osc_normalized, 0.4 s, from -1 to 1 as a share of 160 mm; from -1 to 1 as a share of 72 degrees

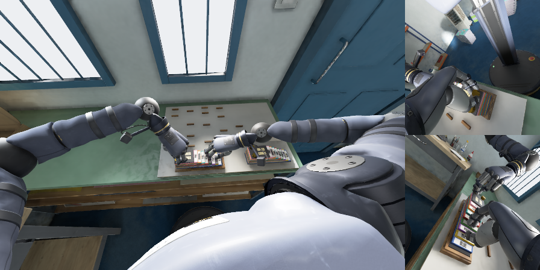R 336 -173 62, 12 32 -94, 31 89 34, 15, tips 15 32 124, 23 62 125, 6 62 125, -10 40 66, -21 39 59. L 369 -27 105, 0 0 -100, 88 47 0, 9, tips 15 -33 124, 24 -58 126, 6 -56 125, -10 -41 57, -22 -41 52. Base. Head -23 55. Camera 115 -30 598, 53 -22 -82, -39 -92 0

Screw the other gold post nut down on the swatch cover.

[0.003, -0.001, -0.003, 0.000, 0.000, 0.000, 0.61, 0.000, 0.000, 0.000, 0.000, 0.000, 0.000, 0.000, 0.000, 0.000, 0.000, 0.000, 0.000, 0.000, 0.000, 0.000, 0.000, 0.000, 0.004, -0.001, 0.004, -0.487, 1.00, 0.000, 0.000, 0.000, -0.002, 0.006, -0.001, 0.003, 0.009, 0.000, -0.001, -0.008, -0.005, 0.000, 0.000, 0.000, 0.000, 0.000, 0.000, 0.000, 0.000]
